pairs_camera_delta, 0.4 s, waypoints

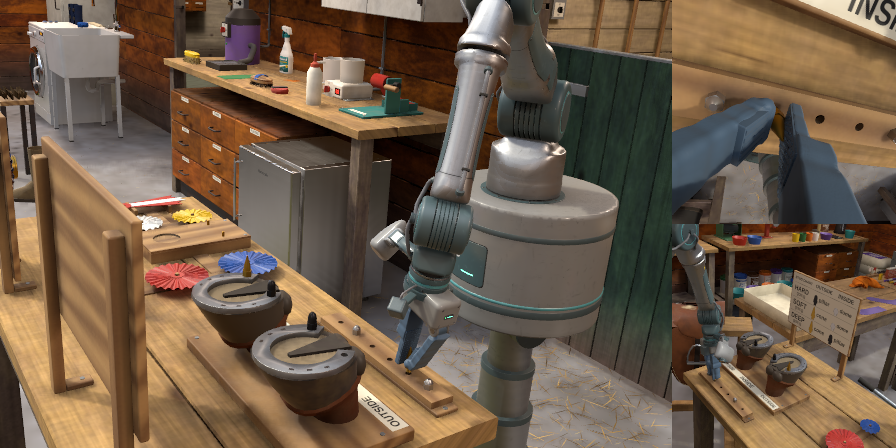R 115 215 1189, -16 86 48, -52 -49 70, 10. Base. Camera 622, 5 -94 -34

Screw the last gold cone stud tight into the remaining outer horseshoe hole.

position x=-12 y=-112 z=-71 rotation rx=-0.1 ry=+0.0 rz=+0.0 grip=-9 | base forward=+0 left=+0 turn_left=+0.0
